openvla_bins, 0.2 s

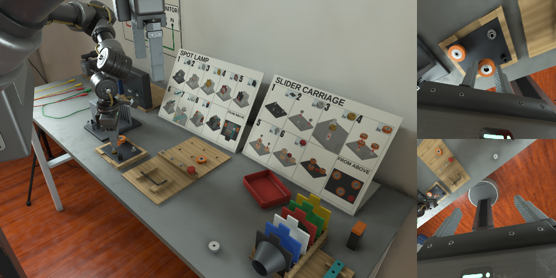R -109 -141 581, 0 83 55, 40 51 -76, 110. L -326 6 1111, 0 83 56, 10 55 -83, 34. Base. Camera 680, 0 -83 -55

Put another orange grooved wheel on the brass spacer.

128 128 128 128 128 128 255 123 134 132 128 130 129 60 128 128 128
